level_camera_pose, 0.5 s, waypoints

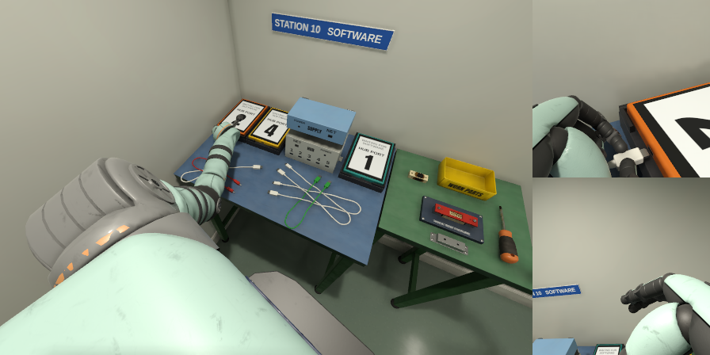R 416 56 104, -63 54 56, 65 -5 76, 81, tips 13 -10 103, 18 89 104, 3 90 105. L -185 625 697, 26 78 57, 91 1 -42, 3, tips 14 -27 91, 15 -48 93, 6 -38 53. Base. Head 43 52. Camera 658, -2 80 60, 100 3 0
R604514276437554556565495576081t500500500i500500500m500500500 L454656424526578557591501458003t500500500i500500500m500500500 B500500500 E500500

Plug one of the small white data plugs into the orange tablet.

R604514276438554556565495576081 L454656425526578557591500458000t503482489i505518487m500500501
